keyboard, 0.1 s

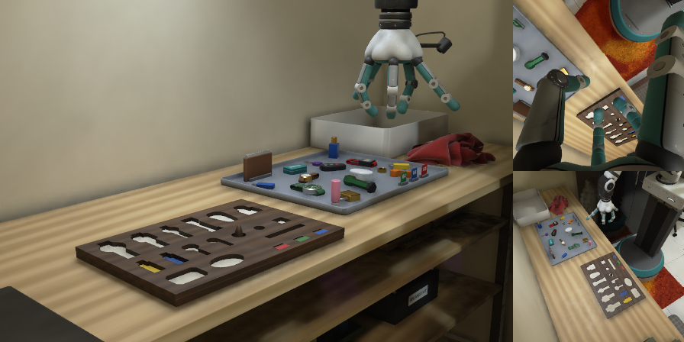R 256 175 1192, 0 100 0, -74 0 -68, 52, tips 0 -35 146, 111 -37 130, 20 27 146, -20 27 146, -111 -37 130. Base. Camera 1179, 0 24 97, 100 1 0

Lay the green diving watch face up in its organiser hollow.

> d1 f3 w1
